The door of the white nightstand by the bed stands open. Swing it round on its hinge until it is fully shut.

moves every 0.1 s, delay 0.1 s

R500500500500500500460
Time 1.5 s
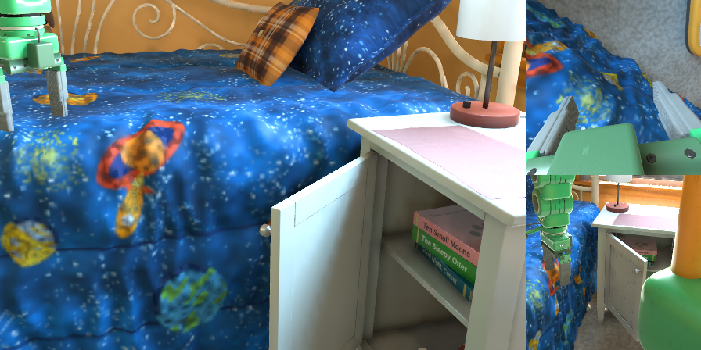C520 R408556465500600501452501412094e393428441

R507500498500499500460
R518501497499497499460
R532503495499495499460
R544504494499493499460
R552505493499492498460
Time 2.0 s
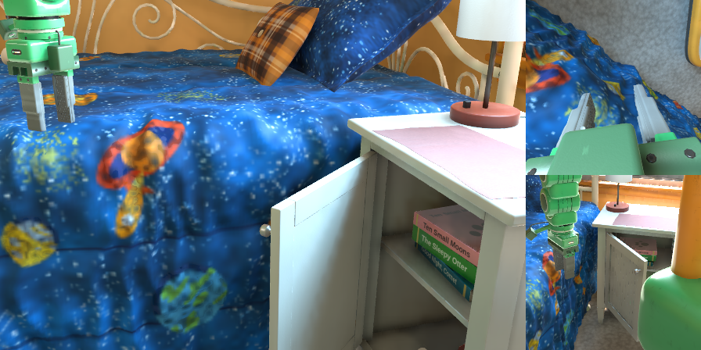C520 R421558463501600499459500409036e404430440

R554506493499491498464
R554508491498491498500
R552508490498491498500
R553508492499491498500
R554509492499491498500
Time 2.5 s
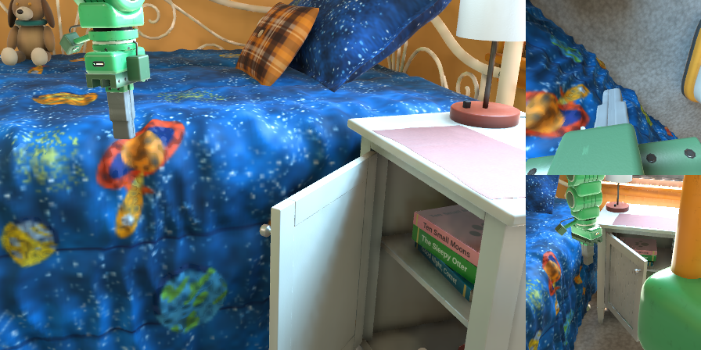C520 R451562460505600497475498403000e427437434

R554509492499491498500
R553510491498491498500
R553511492498492498500
R554510493499492498500
R551512492499491498500
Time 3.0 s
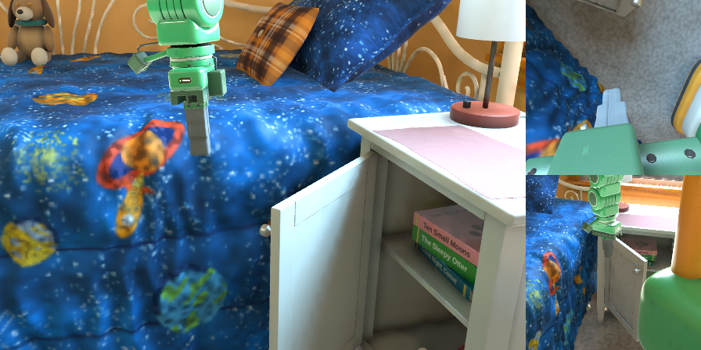C520 R480567456508599494491495401000e450447426

R550511493499491497500
R542510494499493498500
R529508495500495499500e518514493
R518504499
R506502500500499499500
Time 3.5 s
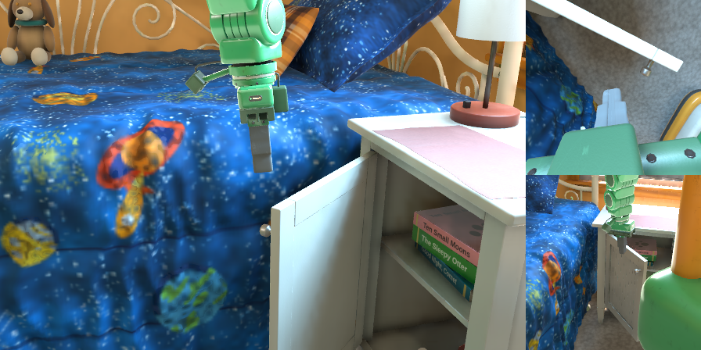C520 R501572453512599494502494400000e463456420

hold
R499500500
hold
R500507500
R501518499
R506526496
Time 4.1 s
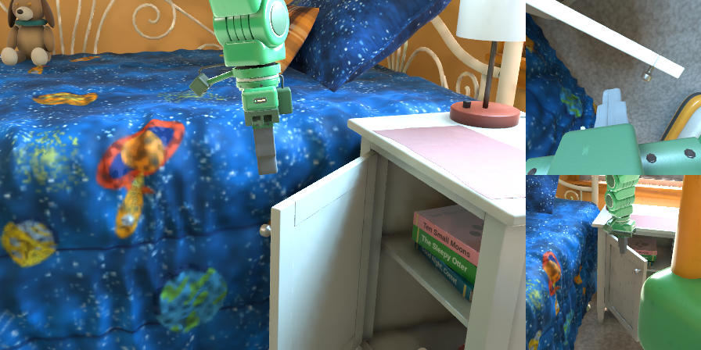C520 R501574453512599494502493400000e463460421

R512528492
R519521487
R524511483
R529502480500499498500
R532499479499497496500
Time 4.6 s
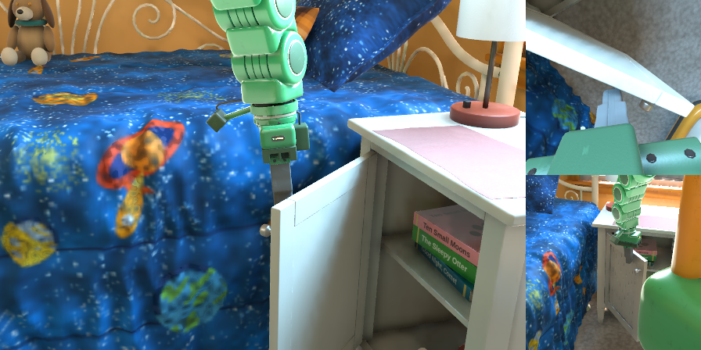C520 R512585446513599493503493400000e471470414

R538500478499495492500
R545500478499493489500
R551499480501492487500
R555499484504492486500
R554499490506492486500
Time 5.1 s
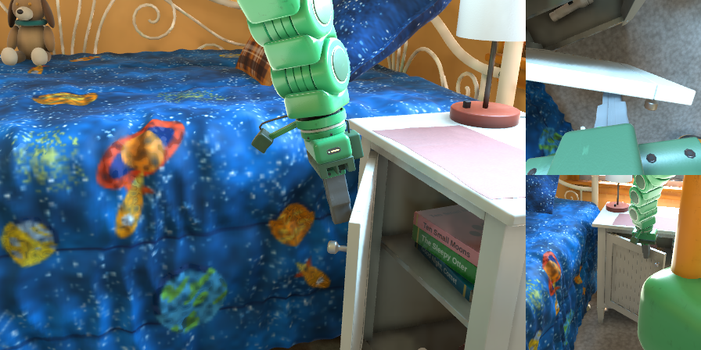C520 R534585436530595496512492401000e479474405

R550500495508493486500
R541500499508494488500
R534500501508495490500
R525500503507496492500
R518500503505497493500
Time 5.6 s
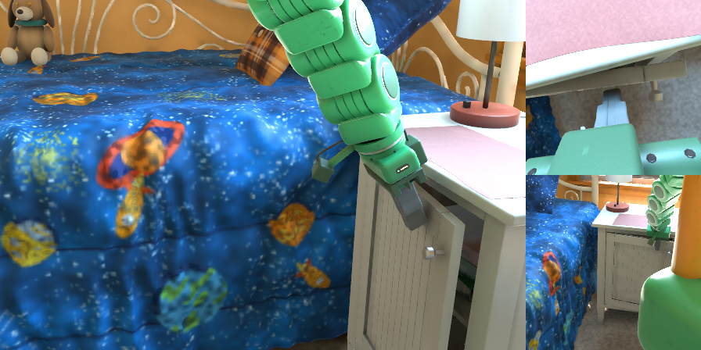C520 R557585435548587513522502403000e486481396

R511499503504498495500
hold
hold
R500499501
hold
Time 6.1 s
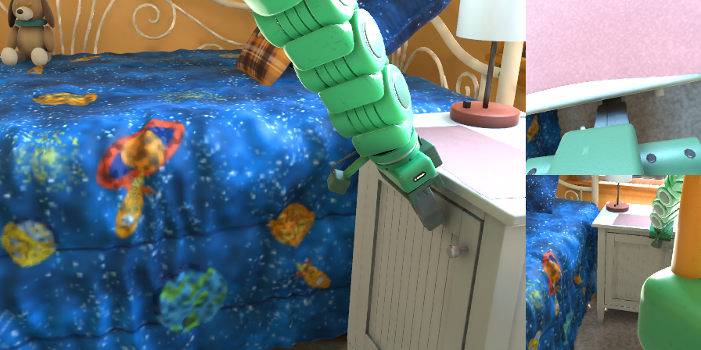C520 R561584436553583518525505403000e486482396

hold
R492497497497500502540
R482495494494500503540
R473492491491499505540
R465491488489499507540
R463488486488499507540
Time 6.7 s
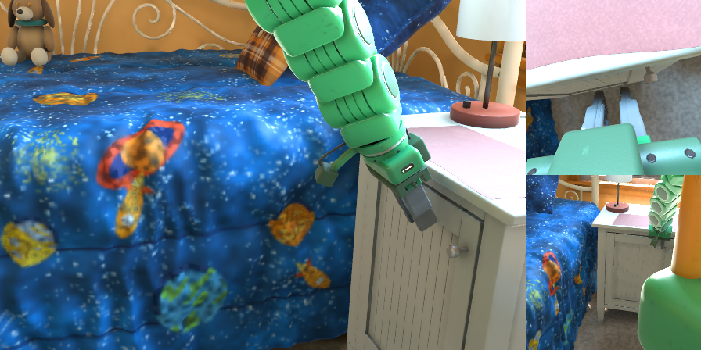C520 R553582433548587510526497403033e482472400

R464488486488499507540
R472491489490499506539
R480494492493500504500
R490497495
hold
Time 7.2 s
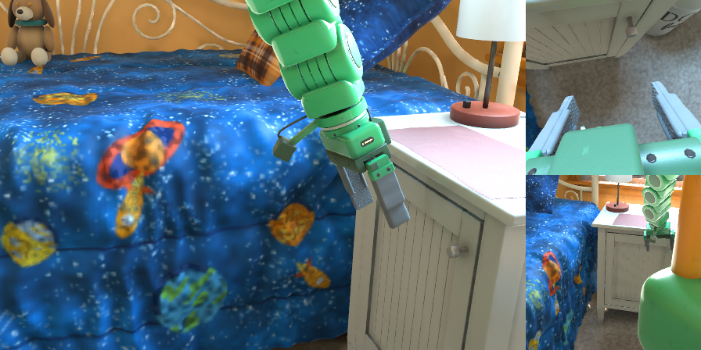C520 R538577427541591496528484405094e477463404

R499500500499500501500
hold
hold
R500500499
hold
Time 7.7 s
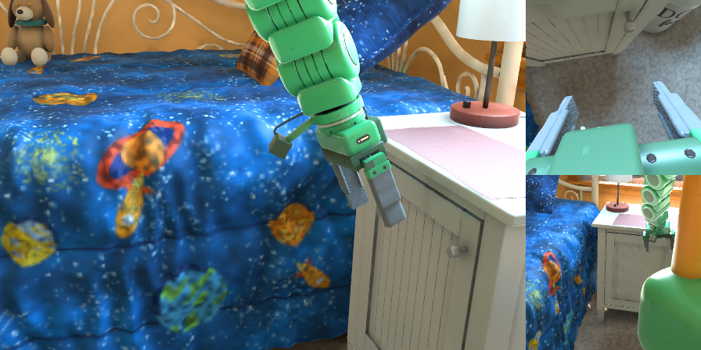C520 R538577427540592496528483406094e477463404

R500500499
hold
hold
hold
hold
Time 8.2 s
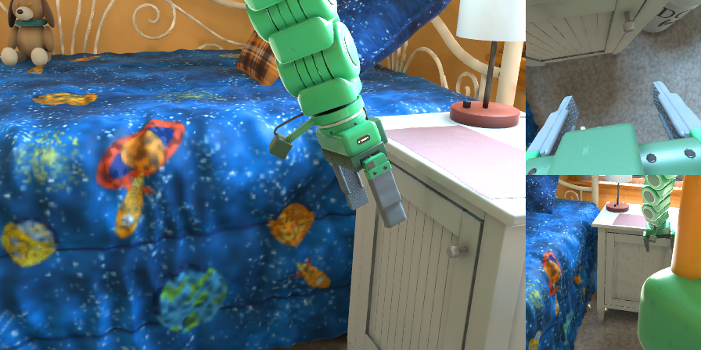C520 R538577427540592495528483406094e477463404

hold
hold
hold
hold
hold
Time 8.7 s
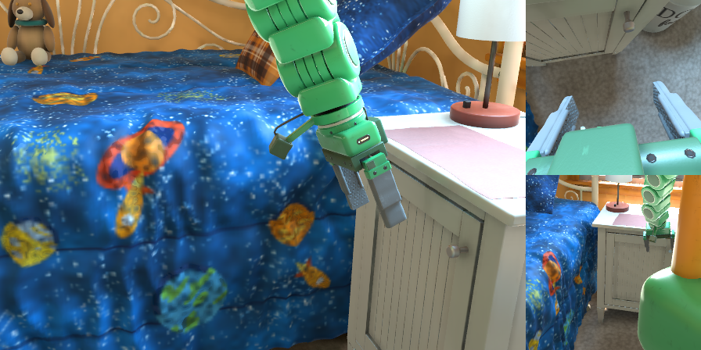C520 R538577427540592495528483406094e477463404

done
